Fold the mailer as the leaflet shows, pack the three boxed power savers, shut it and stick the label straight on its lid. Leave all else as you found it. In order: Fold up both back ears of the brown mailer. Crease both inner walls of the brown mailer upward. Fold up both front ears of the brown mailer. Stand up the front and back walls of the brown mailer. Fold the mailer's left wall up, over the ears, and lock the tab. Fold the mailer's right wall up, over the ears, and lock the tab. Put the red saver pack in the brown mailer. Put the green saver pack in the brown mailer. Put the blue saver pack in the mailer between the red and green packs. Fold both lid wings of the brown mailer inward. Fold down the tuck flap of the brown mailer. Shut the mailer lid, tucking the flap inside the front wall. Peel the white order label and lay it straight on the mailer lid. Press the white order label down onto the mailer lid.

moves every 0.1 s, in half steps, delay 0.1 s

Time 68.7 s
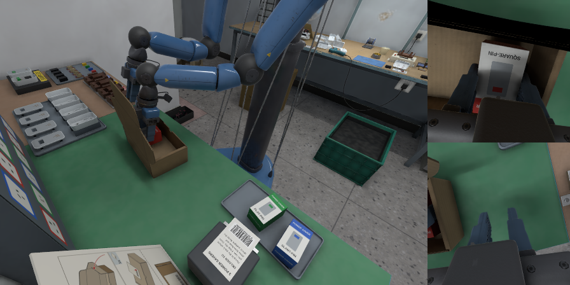C542 R423608428473594479438500578026e501571488 L445626392484598487438500578054e534561406

hold
hold
hold
hold
hold
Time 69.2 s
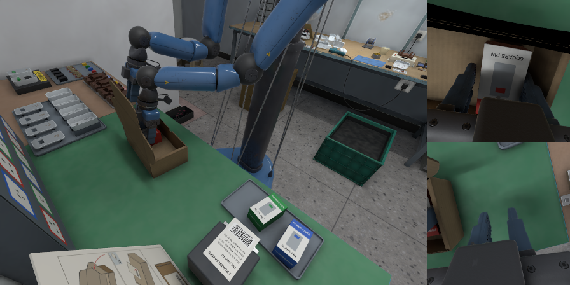C542 R423608428473594479438500578026e501571488 L444628392484598487438500578062e533561406

hold
L500494500
L500468500
L501438498
L500424500
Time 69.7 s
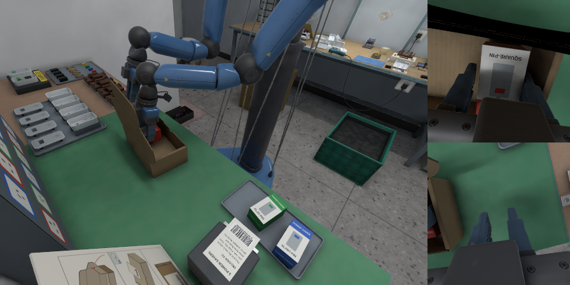C542 R423608428474594479438500578026e501571488 L444621392484598487438500578062e534561406

L508428493500500500510
L537452458
L570480420
L593496411
L604500419500502500500
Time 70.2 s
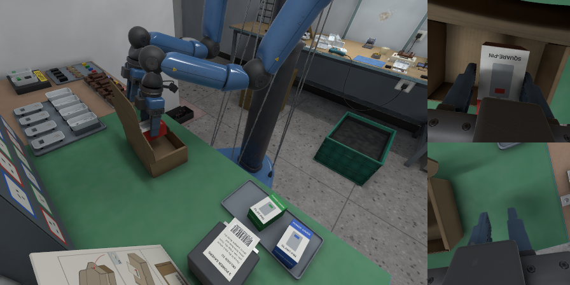C542 R423608428474594479438500578026e501571488 L457610379483598487438500578072e545565403

L609502426500504500500
L609502429
L608504430498502499500
L609506429498504499500
L610504427
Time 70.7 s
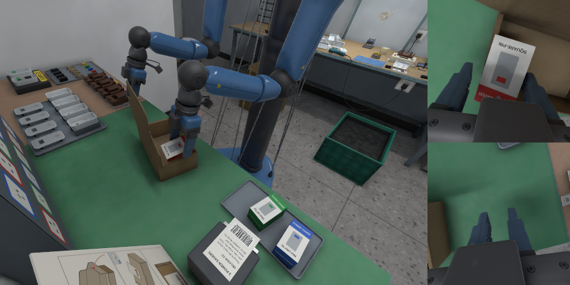C542 R423608428474594479438500578026e501571488 L487610359482598488441499581072e566571404

L610504427500502497500
L609502429500502497500
L609502429498504499500
L609504429
L610504427498502499500
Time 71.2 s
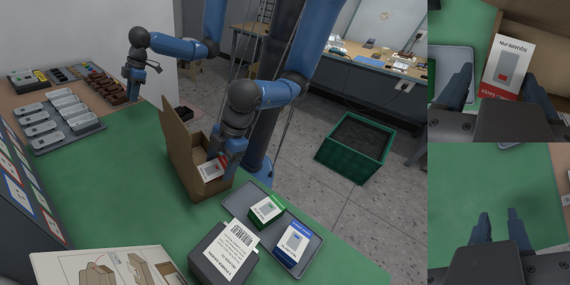C542 R423608428474594479438500578026e501571488 L517611339482598489443499582072e575571408

L610504427498502499500
L606506429498504499500
L598522436
L582536446
L548526467
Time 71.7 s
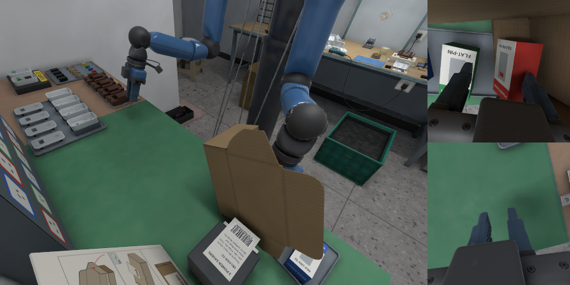C542 R423608428474594479438500578026e501571488 L543614323481598489445499584073e574571406

L516518487498500496500
hold
hold
hold
hold
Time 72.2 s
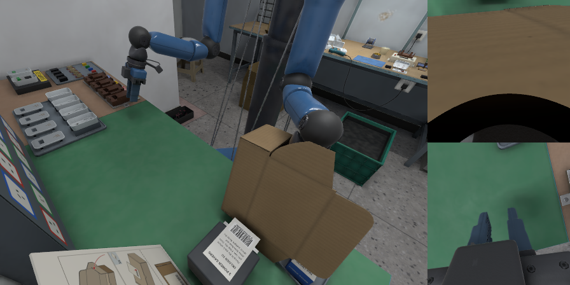C542 R423608429474594479438500578026e501571488 L546614321480598490446498584072e574571403

L501512496497500497500
L500508497498500499500
L498502499498500499500
L500498500
L503496497
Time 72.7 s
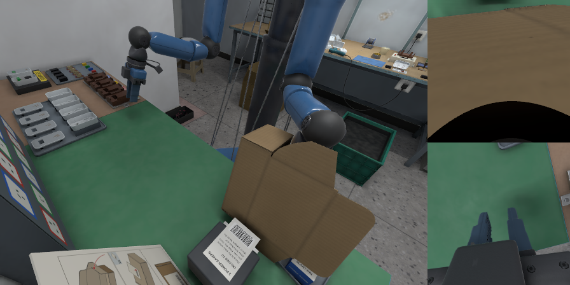C542 R423608428474594479438500578026e501571488 L547614321479597490446497584072e574571404

L508494491
L514494486
L521496481
L533496472497500503500
L540492466497500507497
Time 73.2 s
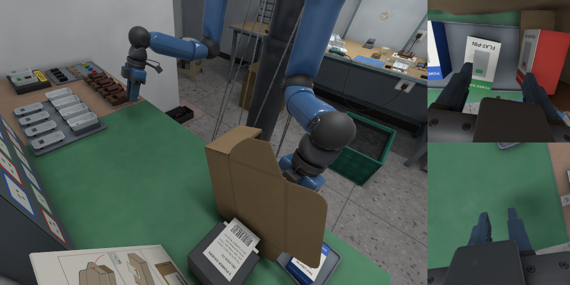C542 R423608428473594479438500578026e501571488 L551613317480597489446498584072e574571401

L542484464498498519500
L537478471500496531500
L523472485506496543500
L507468501508496553500
L498462506510496557497
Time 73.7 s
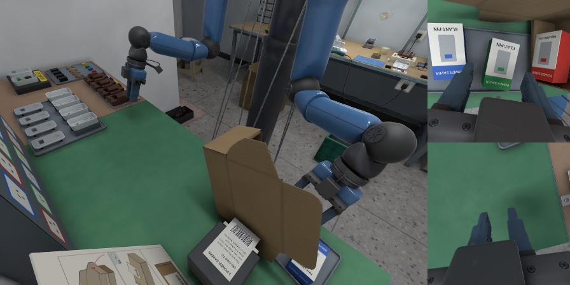C542 R423608428473594479438500578026e501571488 L560606310449585490447478582069e578570394

L495460509513494560500
L494458511515494561497
L494456513516494559500
L493452515522492556497
L492450519527492555500
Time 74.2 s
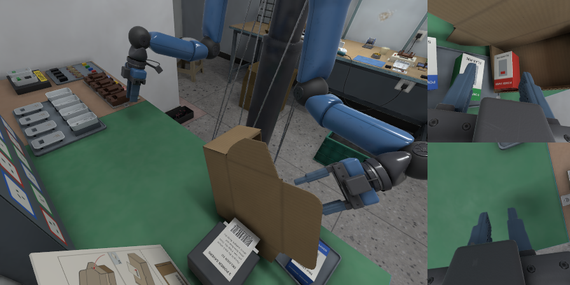C542 R423608428474594479438500578026e501571488 L559596313414551495463444574060e582569391

L491448524531492554497
L490446525534490550500
L489446530540490546497
L486446533543492542500
L488446531543492542497
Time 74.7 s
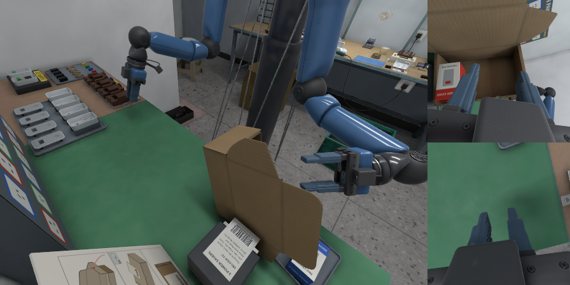C542 R423608428473594479438500578026e501571488 L556580321400503495495410543054e581570396

L490450528543492540500
L493470518527496524497
L497490507
L500498500502500501497
L500500500500500500500
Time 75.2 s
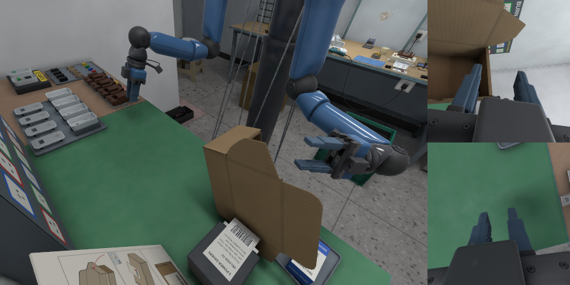C542 R423608428473594479438500578026e501571488 L554573325401486490511404524045e579571403

L494502501500500497500
L466502511499504486500
L435502520499508473500
L420504523498510465500
L420504523498510465500
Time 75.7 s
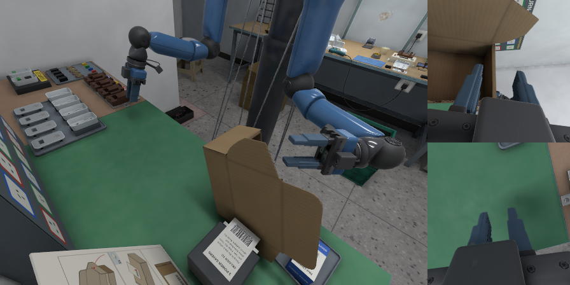C542 R424608428473594479438500578026e501571488 L545573328400500494499403525045e577571406

L427504521498508470500
L434506521499508476500
L442510520500506484500
L449514518501502493500
L455514518
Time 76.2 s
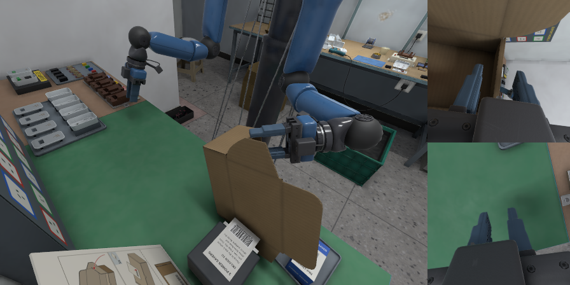C542 R423608428473594479438500578026e501571488 L525576334403522501479406526045e575571412

L458514517
L459514519
L461514517
L477508510
hold
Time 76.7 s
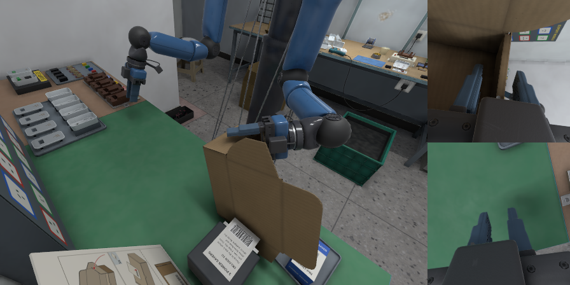C542 R423608428473594479438500578026e501571488 L514579338403522501479406526045e576571417

L500500500
L500500500498500499464
hold
L502498501500500500500
hold
L500500500
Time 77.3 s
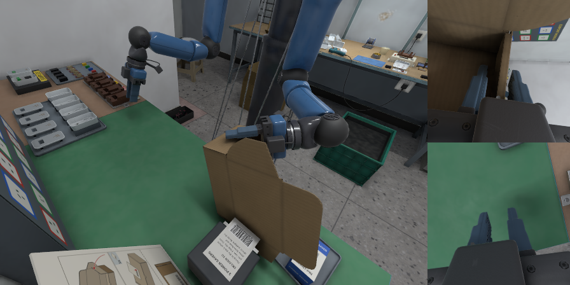C542 R423608428473594479438500578026e501571488 L514579338403523501478406527025e576571417

hold
hold
hold
L500502500500500500495
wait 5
L503496503
L506490505
L506480505
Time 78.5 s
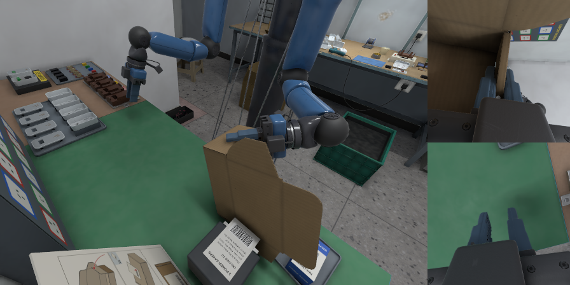C542 R423608428473594479438500578026e501571488 L515579339403523501478406527013e576571418

L502464504
L499442504497502497500
L495422506
L485418509497502495500
L470428512493502492500
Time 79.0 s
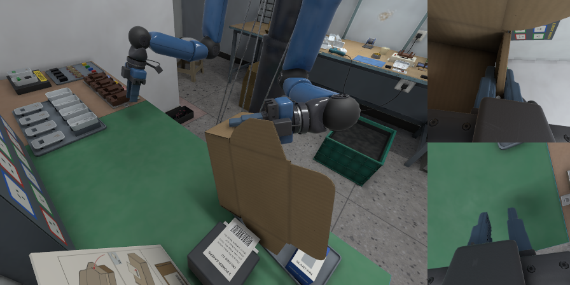C542 R423608428473594479438500578026e501571488 L515567340403524501477407527013e576571417

L443458516489502491500
L421488521486504489500
L411504524486504486500
L409512524484502485500
L412520529484502485500
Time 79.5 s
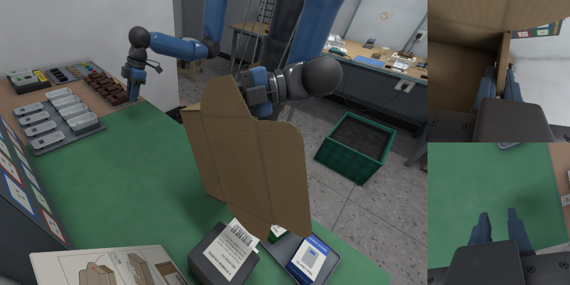C542 R423608428473594479438500578026e501571488 L498557344406535501468413537013e577571412

L420528538484502485500
L429540546483502483500
L436548551483502483500
L439552553483502483500
L440554555483502483500
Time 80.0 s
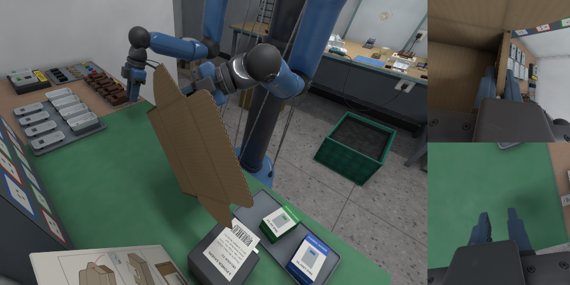C542 R423608428473594479438500578026e501571488 L475567357413549495456426551013e577571411

L443556554483502483500
L443556554484502482500
L443554554484502482500
L444554553483502483500
L451556551480502484500
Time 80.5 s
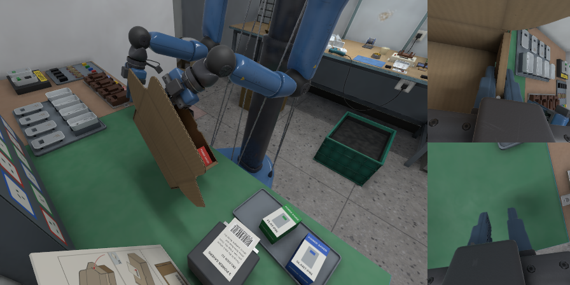C542 R423608428473594479438500578026e501571488 L459582371422561488446443562013e574571409

L457558550481502482500
L461560548481502482500
L465562546478504482500
L468564546478504482500
L469562545480502484500
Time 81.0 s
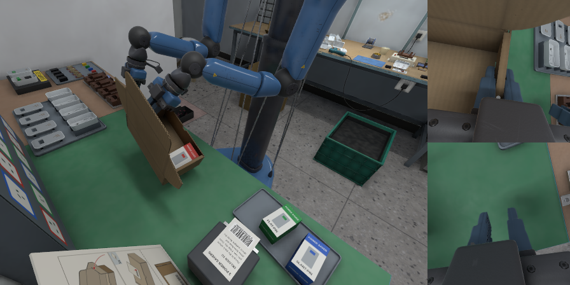C542 R423608428473594479438500578026e501571488 L447599385432569477440466573013e564570408

L469562545479502481500
L468562543479502481500
L471558539481502485500
L479554532483502486500
L486546520488502490500
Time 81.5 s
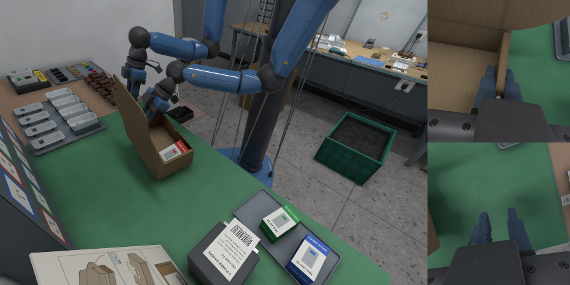C542 R423608428473594479438500578026e501571488 L439615395442573465438487577013e553568411

L493538512491500492500
L497534507493500492500
L496528505492500494500
L499518502495500496500
L500506503
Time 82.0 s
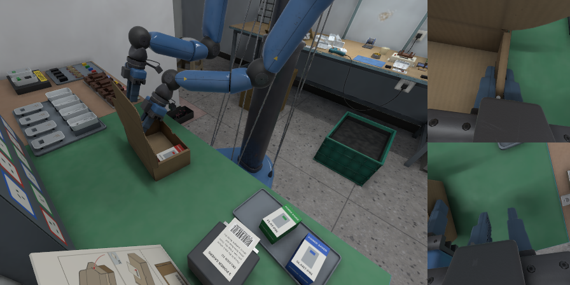C542 R423608428473594479438500578026e501571488 L436626399447574458438500578013e545566413

hold
hold
L500500500500500500516
hold
hold
hold
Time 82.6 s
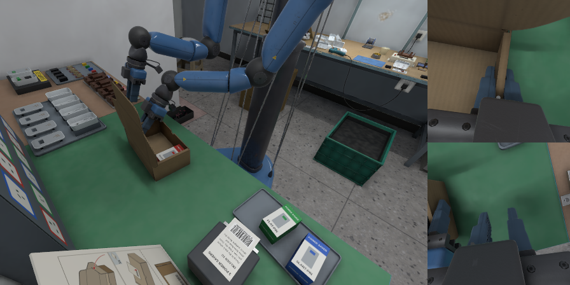C542 R423608428473594479438500578026e501571488 L436626399448574458438501578013e545566413

hold
hold
hold
hold
L500466500
L500434500
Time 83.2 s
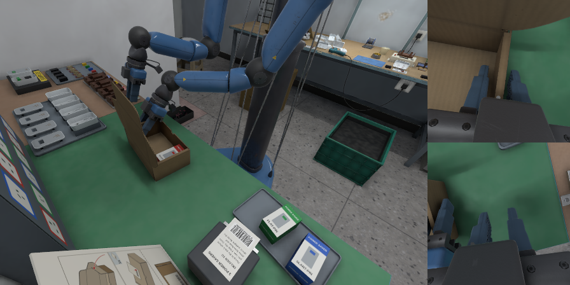C542 R423608428474594479438500578026e501571488 L436624399448574458438500578029e545566413

L500420500
L505426497503500497471
L529458474510500488500
R503500497500500500504 L556490450519500477500
R514500473 L567504439524500470500
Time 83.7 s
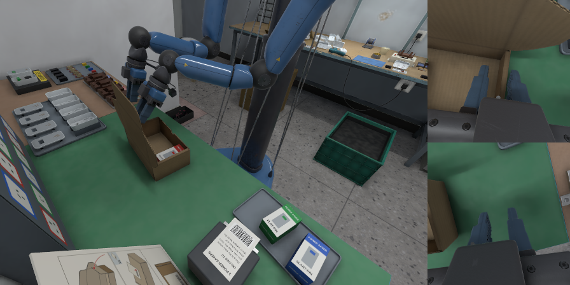C542 R424608428474594479438500578026e501571488 L443610394455582464438500579022e549567411

R526502449 L569504440525498469500
R531502440 L569504440524498468500
R531502440 L569502440524500468500
R531502440 L569502440524500470500
R531504440499498502500 L568504442524500470500
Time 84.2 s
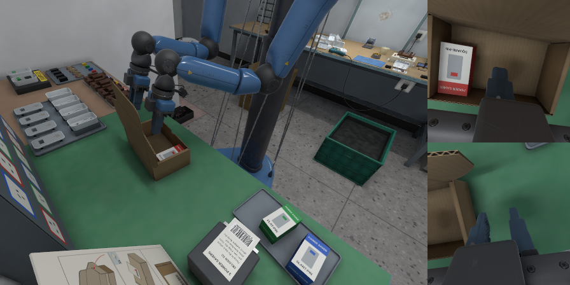C542 R431609413473594479438500579030e499570483 L462610377481597485438499578000e550567403

R531506440 L563512448521500471500
R527512445 L551524456517500475500
R519532461 L531542474510498485500
R511552480 L513554490
R505564494 L503546500
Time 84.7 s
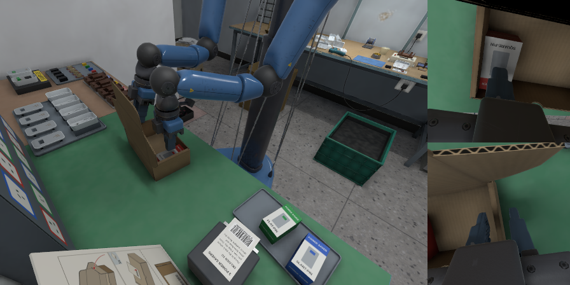C542 R437614400473594479437500578030e498569479 L473618368498600499438500578000e548566398

R502562501 L499528502
R500538503 L499514502
L500506500
hold
R498500499500500500480
hold
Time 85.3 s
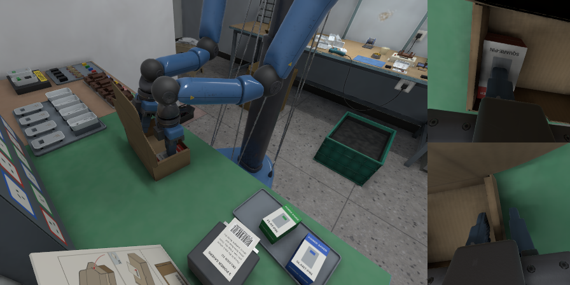C542 R438625400473594478437500578030e498570479 L473622368498600498438500578000e548566398

hold
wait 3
R500498500500500500496
hold
L498506499
L493506499
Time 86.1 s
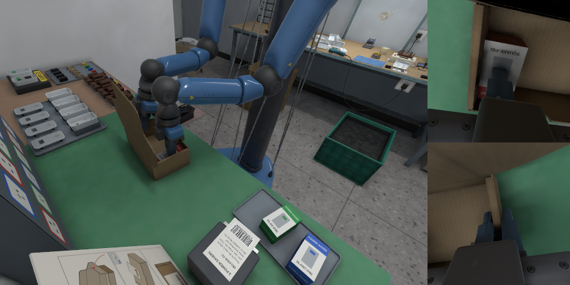C542 R438625400473594478437500578014e498570479 L473622368498600498438500578000e548566398

L484506500
L476506501
L475506503
L475506503
L475506503
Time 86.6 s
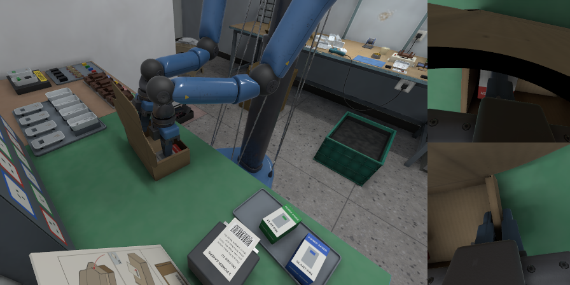C542 R438625400473594478438500578014e498570479 L468623368498600498438500578000e543564397

L476506501
L482504501
L492502501
L497496500
L500482500
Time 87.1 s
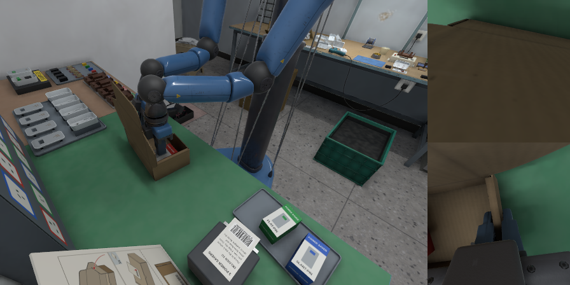C542 R438625400473594478437500578014e498570479 L464622368498600498438500578000e540563397

R500500500 L502472501
L502480501
hold
hold
hold
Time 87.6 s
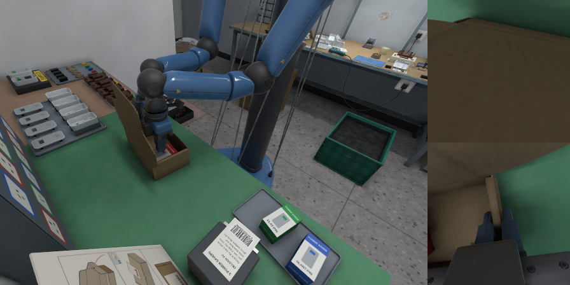C542 R438625400473594478437500578013e498570479 L464618369498600498438500578000e541563397

L511464493
L528434484
L563452466
R502498501500500500515 L596484449
L610500440
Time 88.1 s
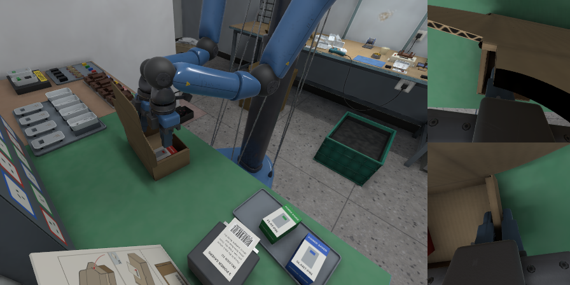C542 R437625400473594478437500578013e498570479 L474609363498600498438500578000e545565396

R501500498 L612502438
L612502438
L610504440
L610504440
L612502438
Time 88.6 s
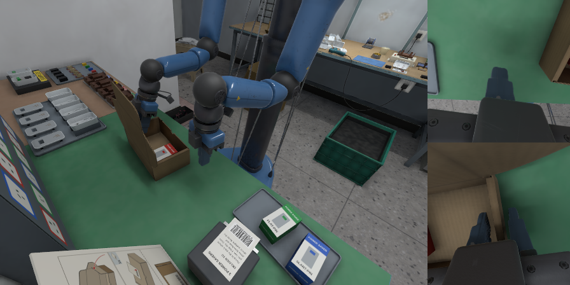C542 R438625400473594478437500578028e498570479 L507610345497600498438500578000e565570399

L612502438
L610504440
L605514443
L593528449497500500500
L565552465
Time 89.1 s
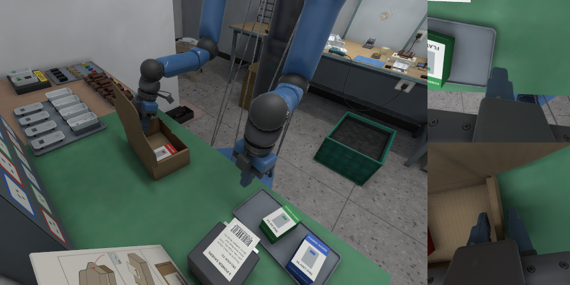C542 R438625400473594478437500578028e498570479 L535613329497600498438499578000e571571401

R500494500 L536574481
R499462502 L518582491
R497430503500500500497 L507580498
R488426521 L500560500
R478442544 L499538502500500500500
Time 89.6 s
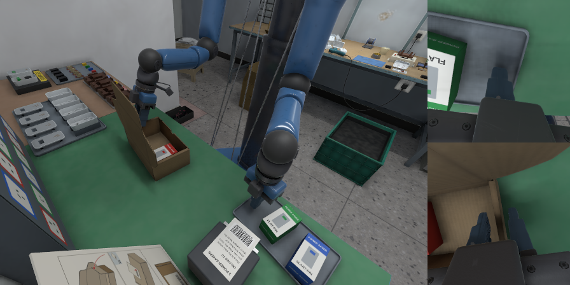C542 R436613402473594478437500578028e498570480 L540633327497600498438500578000e572571402

R467468566 L496518505
R457488578 L491510511
R453496583 L482510522
R456496577 L476510527
R475500547 L473510530
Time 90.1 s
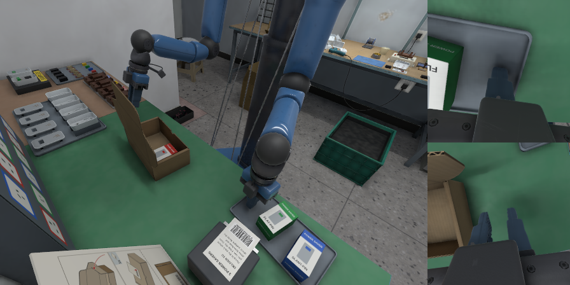C542 R426608423473594478437501578025e500571487 L537634330497600497438500578000e573571403

R491500514 L476510530
R500500500 L483510525
L488508518
L493500512
L498486506502500501530
